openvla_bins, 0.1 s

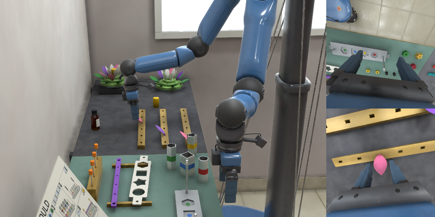R -124 27 2051, 12 91 40, 4 40 -92, 49. L 176 216 1243, 1 92 40, 2 40 -92, 94. Base. Camera 1729, -1 -92 -40

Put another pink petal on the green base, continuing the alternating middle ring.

128 131 129 128 128 128 132 128 128 128 128 128 128 255 128 128 128
